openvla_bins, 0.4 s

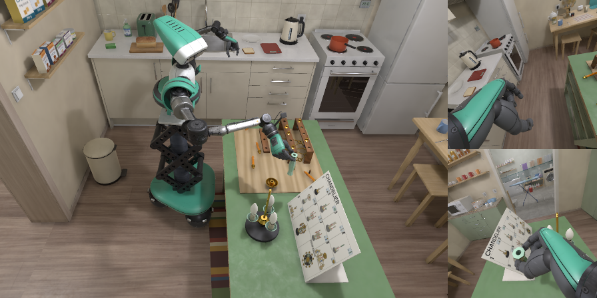R 330 39 1396, 75 58 31, -22 66 -71, 7, tips 15 31 124, 15 62 125, 7 45 63, -10 43 56, -22 42 51. L 64 -658 2043, 9 87 49, -87 31 -39, 32, tips 15 -14 124, 15 -80 125, 7 -44 74, -10 -40 66, -21 -39 59. Base. Camera 1278, 4 -73 -68

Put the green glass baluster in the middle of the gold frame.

89 135 63 127 165 162 0 128 128 128 128 128 128 128 128 128 128 128 128 128 128 128 128 128 128 128 128 128 86 128 128 128 128 128 128 128 128 128 128 128 128 128 128 128 128 128 128
